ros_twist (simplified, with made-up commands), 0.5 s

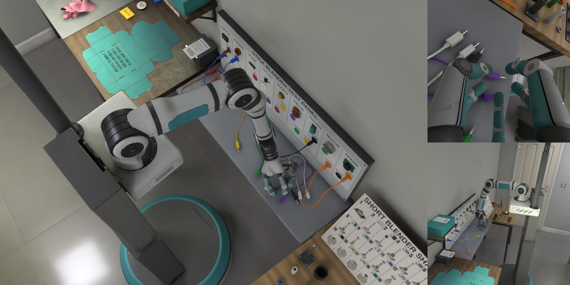R 450 -300 60, -23 -65 -72, -82 53 -21, 44, tips 0 -30 147, 29 -9 147, 18 24 146, -18 25 147, -29 -9 147. Base. Camera -69 -649 1692, 25 38 -89, 75 -66 -7

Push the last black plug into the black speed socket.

twist: {linear: {x: 0.089, y: -0.060, z: 0.005}, angular: {x: 0.20, y: -0.07, z: -0.01}}
gripper: {position: 0.044}
thumb: {thumb_x: 0.000, thumb_y: 0.000, thumb_z: 0.000}
index: {index_x: 0.000, index_y: 0.000, index_z: 0.000}
middle: {middle_x: 0.000, middle_y: 0.000, middle_z: 0.000}
ring: {ring_x: 0.000, ring_y: 0.000, ring_z: 0.000}
little: {little_x: 0.000, little_y: 0.000, little_z: 0.000}
cmd_vel: {linear: {x: 0.000, y: 0.000}, angular: {z: 0.000}}
